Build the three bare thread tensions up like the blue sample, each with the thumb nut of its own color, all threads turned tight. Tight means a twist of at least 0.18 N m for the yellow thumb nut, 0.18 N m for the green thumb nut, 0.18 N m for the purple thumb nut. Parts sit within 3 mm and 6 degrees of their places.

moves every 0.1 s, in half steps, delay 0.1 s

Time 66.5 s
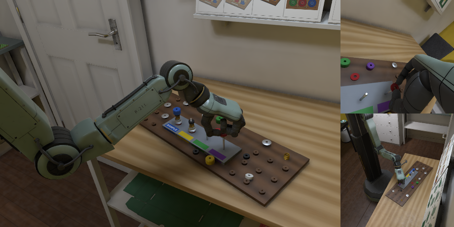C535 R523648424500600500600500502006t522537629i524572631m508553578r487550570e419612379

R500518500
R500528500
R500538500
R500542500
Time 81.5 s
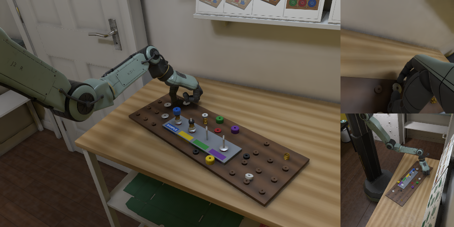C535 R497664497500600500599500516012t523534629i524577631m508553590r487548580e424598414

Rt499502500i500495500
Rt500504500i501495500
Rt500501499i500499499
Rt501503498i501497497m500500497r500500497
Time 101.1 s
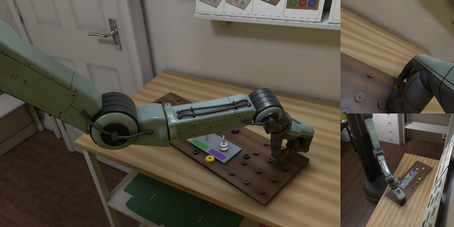C535 R565658413500600500587500549003t522539628i524570631m508553578r487550570e456594378

R445452515
R431456519
R422458523
R411462528
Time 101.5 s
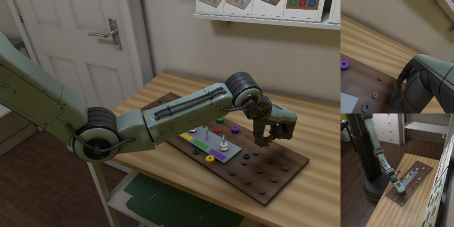C535 R553650416501600500587499549003t522539628i524570631m508553578r487550570e447600378

R400468530
R397480530
R406488529
R431496522
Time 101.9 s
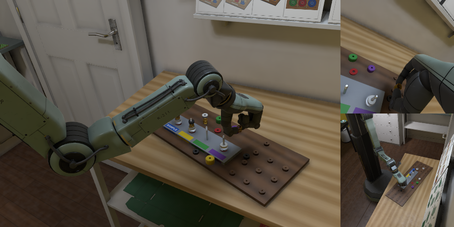C535 R529643423501600500587499549003t522539628i524570631m508553578r487550570e427610377

R457500511
R480506506
R494508502
R500506500
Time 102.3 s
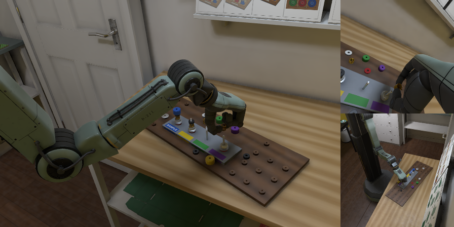C535 R523644425500600500587500549003t522539628i524570631m508553578r487550570e422611376

hold
hold
R498508501
R498516501
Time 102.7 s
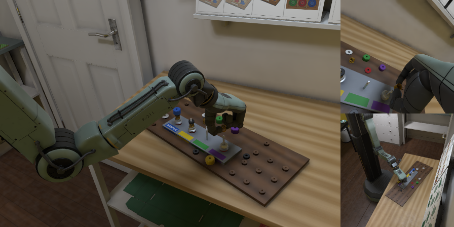C535 R523645425500600500587500549003t522539628i524570631m508553578r487550570e422611376

R498520501
R500520500
R500518500
R500514500
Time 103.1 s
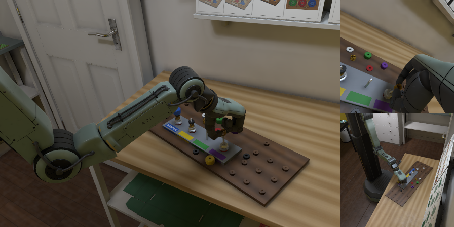C535 R523649425500600500587500549003t522539628i524570631m508553578r487550570e421611376

R500514500
R500518500
R500526500
R500532500
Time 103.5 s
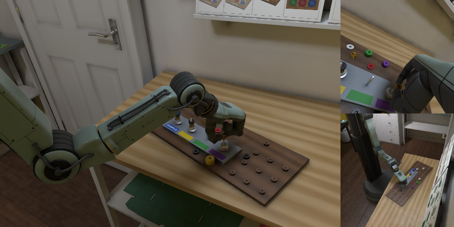C535 R523652425500600500587500549003t522539628i524570631m508553578r487550570e421612376

R497528499
R498518501t501502499i501497498r500501500
R500508500t500501500i500499500r500501500
Rt500499500i500501500r500499500
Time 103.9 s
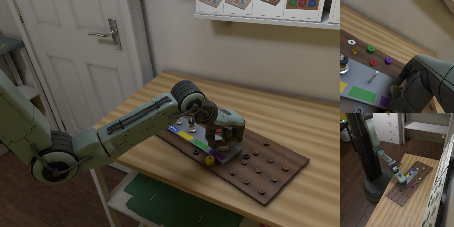C535 R523658425500600500587500549003t522539628i524570631m508553578r487551569e420612375

R500500500r500499500
Rt500499500i500501500
Rt500499500i500501500
Rt500497500i499503500
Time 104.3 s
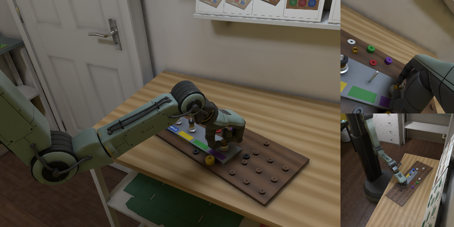C535 R523658425500600500587500549005t522538629i524571631m508553578r487550569e419612375

Rt500494500i499507499m500499503r500499503
Rt500496500m500500507r500499506
Rt500499500m500500507r500499507
Rt500502500m500500507r500500506
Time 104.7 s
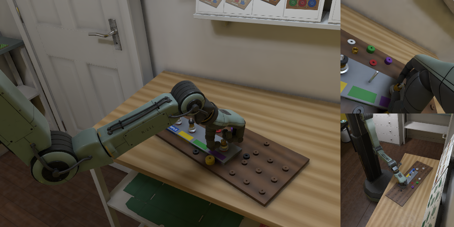C535 R523658425500600500587500549013t522533629i523578630m508553584r487548575e419612375

Rm500500505r500500504
hold
Rr500500501
Rm500500501
Rt501499500i500501500
R500492500
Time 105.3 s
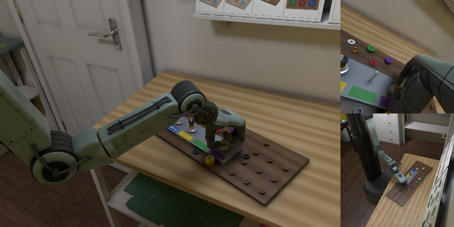C535 R523658425500600500587500549012t522535629i523578630m508553589r487549579e419612375

R500482500
R502468499t500499500
R502458499500496500500
R508460497500488500500
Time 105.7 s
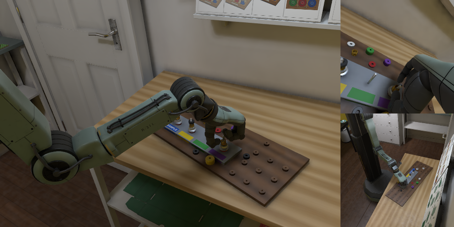C535 R523654425500600500587500549013t523534629i523579630m508552590r487549579e420612375

R517470496500478500500
R527484494501462502500
R536496493501450502500
R541502490500442500500
